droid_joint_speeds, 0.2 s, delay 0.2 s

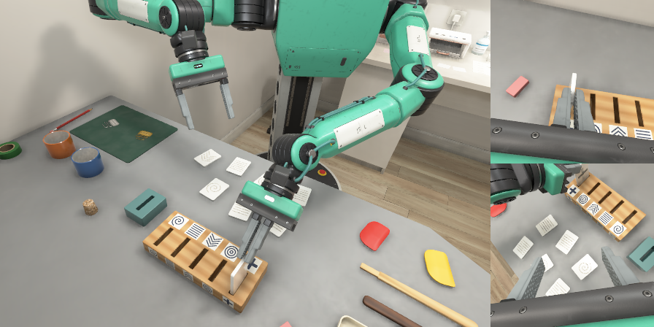R joints 113 80 -105 124 -92 61 -153, 539 -341 231, 49 28 -83, 37 -93 -9, 80. L joints 78 -13 -89 46 46 -40 43, 788 -266 103, 66 -44 -61, -56 -83 0, 6. Torso joints 548. Camera 1078 -298 566, -76 5 -65, 3 100 5

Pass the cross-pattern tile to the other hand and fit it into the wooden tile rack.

[0.00, 0.00, 0.00, 0.00, 0.00, 0.00, 0.00, 0.27, -0.04, -0.01, -0.01, -0.04, -0.02, 0.04, -0.01, 1.00, 0.000]
